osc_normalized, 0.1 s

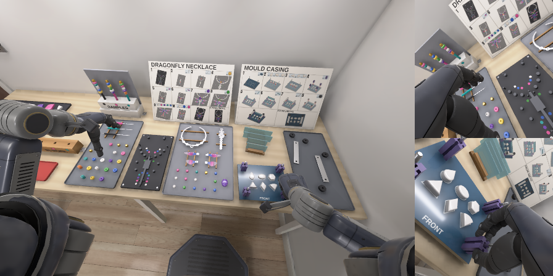R 339 -272 55, 3 -33 -94, 100 10 0, 17, tips 15 29 124, 24 62 125, 6 61 126, -10 43 56, -22 42 51. L 404 368 230, 0 0 -100, -100 0 0, 96, tips 15 12 123, 21 -106 124, 4 -106 125, -13 -107 122, -28 -104 102. Base. Camera 106 7 663, 60 5 -79, 9 -100 0

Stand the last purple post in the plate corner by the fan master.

[0.000, 0.000, 0.000, 0.000, 0.000, 0.000, 0.93, 0.006, -0.044, 0.012, 0.006, 0.013, 0.006, 0.000, 0.012, 0.012, 0.000, 0.000, 0.000, 0.000, 0.000, 0.000, 0.000, 0.000, 0.000, 0.000, 0.000, 0.000, -1.00, 0.000, 0.000, 0.000, 0.000, 0.000, 0.000, 0.000, 0.000, 0.000, 0.000, 0.000, 0.000, 0.000, 0.000, 0.000, 0.000, 0.000, 0.000]
